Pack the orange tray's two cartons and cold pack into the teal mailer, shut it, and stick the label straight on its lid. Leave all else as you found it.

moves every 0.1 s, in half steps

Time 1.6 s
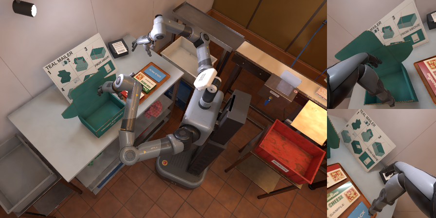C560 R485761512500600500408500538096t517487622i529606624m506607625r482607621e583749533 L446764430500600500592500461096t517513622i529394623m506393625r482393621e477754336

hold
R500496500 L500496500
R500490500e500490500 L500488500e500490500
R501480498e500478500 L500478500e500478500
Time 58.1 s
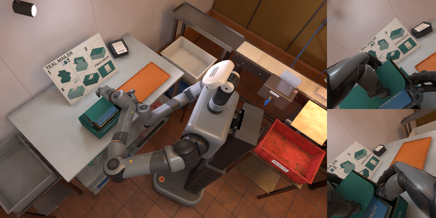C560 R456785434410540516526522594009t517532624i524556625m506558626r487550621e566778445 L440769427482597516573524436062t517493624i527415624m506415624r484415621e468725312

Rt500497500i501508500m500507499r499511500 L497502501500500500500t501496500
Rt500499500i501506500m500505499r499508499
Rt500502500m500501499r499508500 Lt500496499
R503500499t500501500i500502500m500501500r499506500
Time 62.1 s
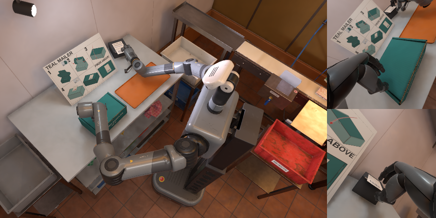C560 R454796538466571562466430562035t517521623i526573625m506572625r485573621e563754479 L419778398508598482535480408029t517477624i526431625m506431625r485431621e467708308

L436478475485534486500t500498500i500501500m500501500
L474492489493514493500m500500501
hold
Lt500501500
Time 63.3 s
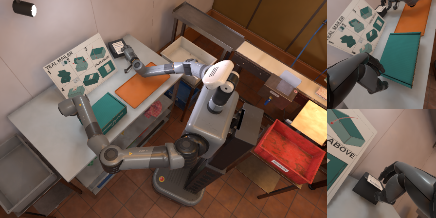C560 R453797538466571561466430562035t517521623i526573625m506572625r485573621e563754479 L410775394511596474519472406026t517475624i525432625m506432625r485431621e465709317

R497504505t500503500i500497500m500497500r500497500
R494508510502500501500t500502500i500499500m500499500r500496500
R488512519t501506499i500497499m500498499
R484518526t500499500i500501500m500500501
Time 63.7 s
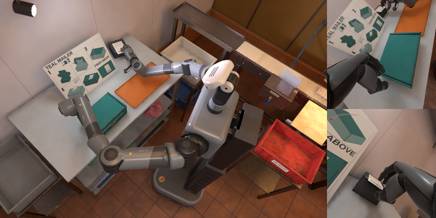C560 R452798540466571562466429562031t517524623i526571624m506571624r485570621e560754478 L411775394511596474519472406026t517475624i525432625m506432625r485431621e465709317

R482514529t500502500i500498500m500499500
R485508528t500499501i500500501r500498500
R487500520t500503501i500496501m500494500r500495500
R493498512t500503500i500495500m500495500
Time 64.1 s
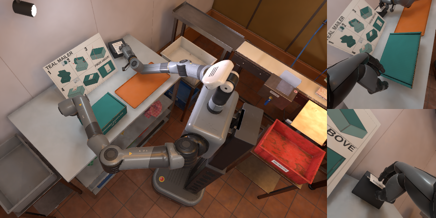C560 R448800546466571562466429562028t517524624i526570625m506569625r486567621e553752475 L410776395511596474519472406026t517475624i525432625m506432625r485431621e465709317

R499496506t500505500i499494500m500495500r500495500
R501494503t500505500i499493500m500495500r500495500
R500494500i499494500m500495500r500495500
R500494500t500504500i499493500m500495500r500495500
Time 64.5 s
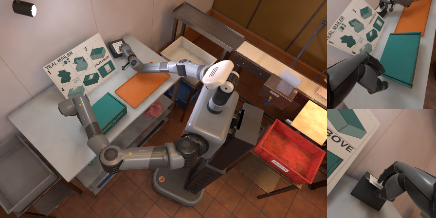C560 R448799547466571562466429562015t517530624i525562625m506562625r486561621e552752475 L410775394511596474519472406026t517475624i525432625m506432625r485431621e465709317

Rt500504500i499493500m500495500r500495500
Rt500505500i499493500m500495500r500495500
Rt500505500i499493499m500495500r500495500
Rt500505500m500494500r500495500
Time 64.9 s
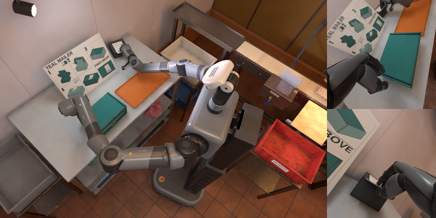C560 R448799547466571562466429562004t517534624i524554625m506556625r487555621e552752475 L410776394511596474519472406026t517475624i525432625m506432625r485431621e465709317

Rt500502500m500499500r501494500
Rt500505498i500495498m500500499r500495500
R500498500t501510496i499494497m500499498
R499494502t501511496i499493497r500498499
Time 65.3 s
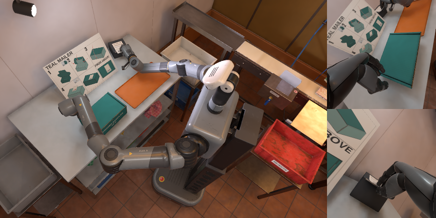C560 R448798547466570562466429562001t517536624i524553625m506554624r487551622e552752475 L410776394511596474519472406026t517475624i525432625m506432625r485431621e465709317

R499482502m500498499r500497499
R500464500
R504446493i499493498r500498499
R510428483r500499499
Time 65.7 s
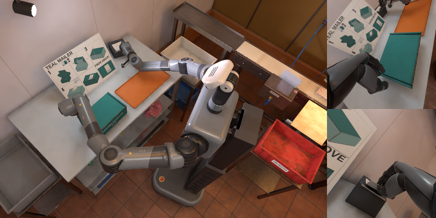C560 R448791547466571562466429562000t517539622i524551624m506554624r487548621e556751478 L410776395511596474519472406026t517475624i525432625m506432625r485431621e465709317

R520422468t501506498m500498499e550486533
R528420451
R530430432r500501500
R526440415502498501500
